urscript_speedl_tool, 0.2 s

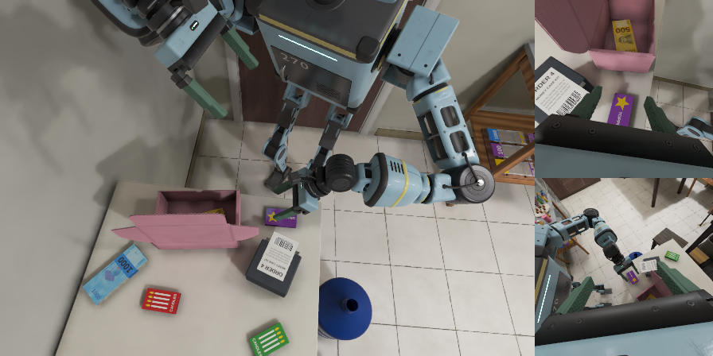R -46 394 367, 64 71 -29, -40 -1 -92, 110. L 49 810 321, -67 73 -9, 3 16 99, 75. Base. Camera 921, 2 90 44, 100 -2 0

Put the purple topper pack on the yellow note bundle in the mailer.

speedl(in_tool([0.000, 0.000, 0.000, 0.00, 0.00, 0.00]), a=5) # right
rq_move(0) # right
speedl(in_tool([-0.165, -0.013, -0.039, -0.49, 0.28, -0.25]), a=5) # left
rq_move(82) # left
set_base([0.000, 0.000, 0.00])
